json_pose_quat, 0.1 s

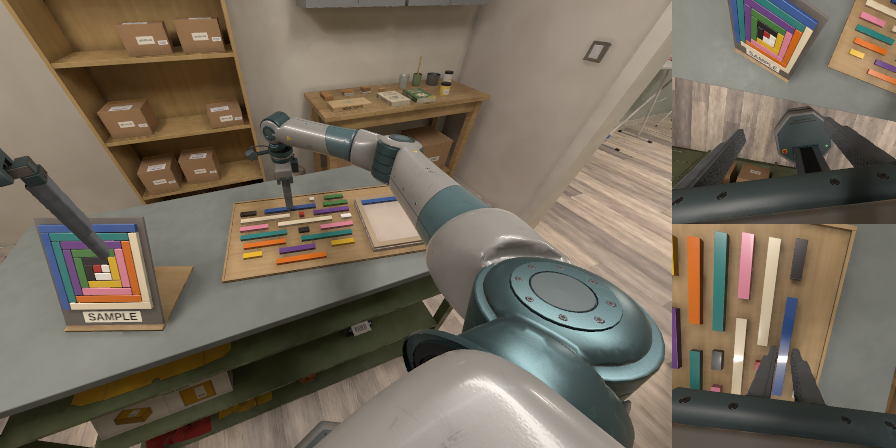R 735 -355 901, 0 0 -100, 88 -47 0, 23. L 494 124 1183, 0 0 -100, 0 -100 0, 128. Base. Head -40 44. Camera 120 -53 1441, 55 -46 -70, -64 -77 0
{"right": {"position": [0.735, -0.355, 0.901], "rotation": [0.000, -0.857, -0.515, 0.000], "gripper": 0.023}, "left": {"position": [0.494, 0.124, 1.183], "rotation": [0.000, -1.000, 0.000, 0.001], "gripper": 0.128}, "base": [0.000, 0.000, 0.000], "head": [-0.692, 0.765]}

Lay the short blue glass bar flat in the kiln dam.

{"right": {"position": [0.734, -0.355, 0.894], "rotation": [0.001, -0.857, -0.515, -0.001]}}
